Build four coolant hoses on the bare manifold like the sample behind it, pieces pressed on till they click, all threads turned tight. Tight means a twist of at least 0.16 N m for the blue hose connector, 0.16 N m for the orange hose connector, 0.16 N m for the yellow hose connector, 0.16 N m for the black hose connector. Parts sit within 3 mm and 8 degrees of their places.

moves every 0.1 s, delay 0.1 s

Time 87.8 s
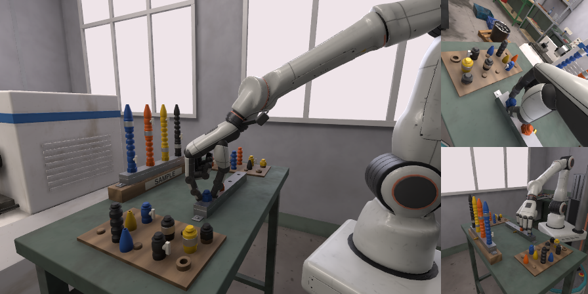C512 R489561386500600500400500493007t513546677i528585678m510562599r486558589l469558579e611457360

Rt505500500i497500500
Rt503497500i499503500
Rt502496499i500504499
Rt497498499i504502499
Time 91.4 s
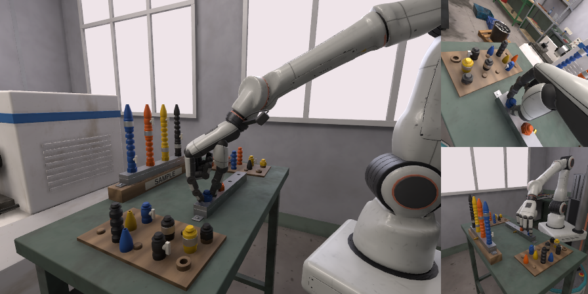C512 R489561386500600500400500493003t509549677i533583678m510562599r486558589l469558579e611457360

Rt513511496i493489495
Rt513513496i495488496
Ri497487496
Rt504500500i497501500
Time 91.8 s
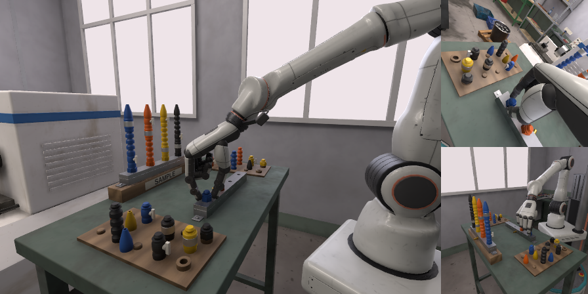C512 R489561386500600500400500493009t517544677i525586678m510562599r486558589l469558579e611457360

Rt502497499i499504499
Rt500496499
Rt496498499i505502499
Rt488502500i511498500
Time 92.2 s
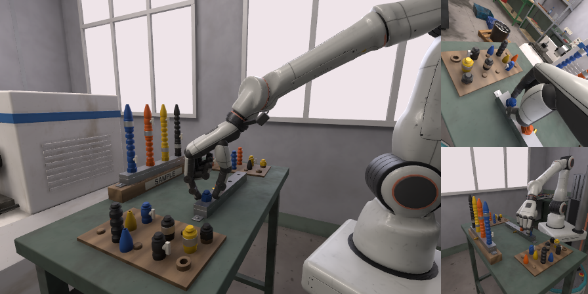C512 R489561386500600500400500493014t520541676i523590677m510562599r486558589l469558579e611457360

Rt484507500i516494500
Rt485509500i513491500
Rt494509500i506491500
Rt504511499i498489498
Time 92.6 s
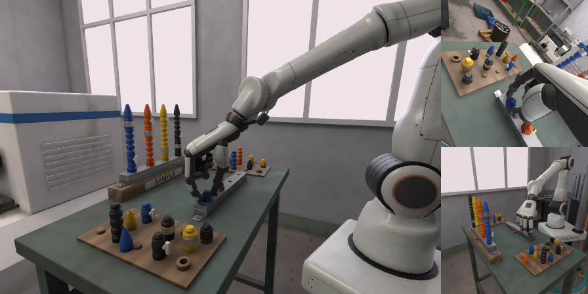C512 R489561386500600500400500493004t502548676i540583677m510562599r486558589l469558579e611457360

Rt510513499i493487497
Rt512508500i494490497
hold
Rt512507499i495491497
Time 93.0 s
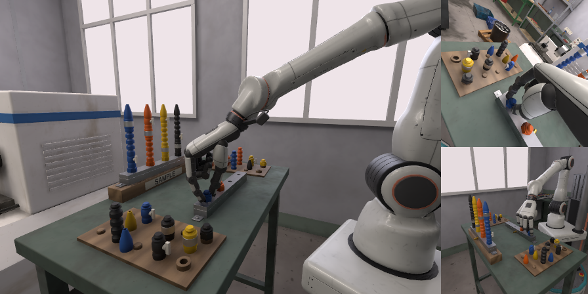C512 R489561386500600500400500493000t505552677i537580678m510562599r486558589l469558579e611457360

Rt513507498i494492496
Rt514508497i493491495
Rt514509497i492491495
Rt514510496i493489495
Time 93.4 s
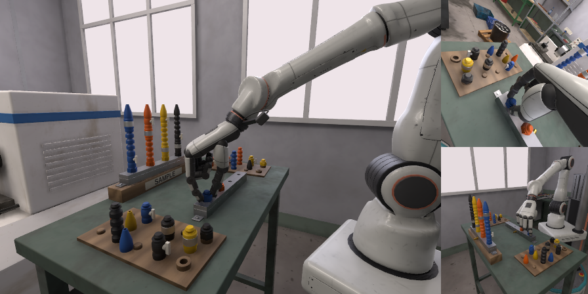C512 R489561386500600500400500493003t510548676i532583678m510562599r486558589l469558579e611457360

Rt513512496i493488496
Rt512513496
Rt505500500i496500500
Rt503498499i499502499
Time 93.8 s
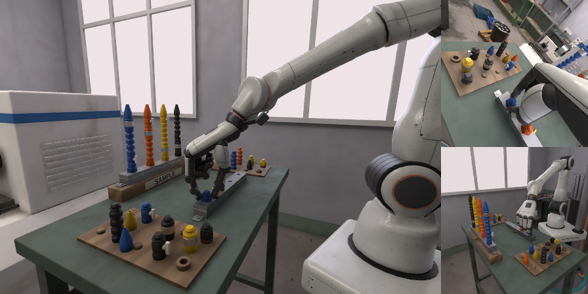C512 R489561386500600500400500493009t519544677i523587678m510562599r486558589l469558579e611457360

Rt501496499i500504499
Rt498497499i503503499
Rt491500500i509500500
Rt485505500i514495500
